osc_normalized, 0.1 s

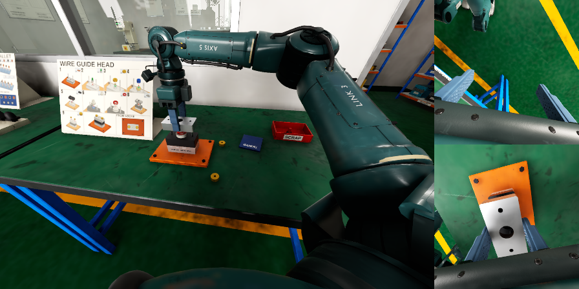R 526 -129 121, 0 0 -100, 80 -60 0, 52. L 264 387 240, 0 0 -100, 0 100 0, 110. Base. Head -28 37. Camera 106 -41 344, 70 -37 -60, -47 -88 0

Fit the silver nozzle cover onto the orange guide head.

[-0.002, -0.002, -0.016, 0.000, 0.000, 0.000, 0.24, 0.000, 0.000, 0.000, 0.000, 0.000, 0.000, -1.00, 0.000, 0.000, 0.000, 0.000, 0.000]
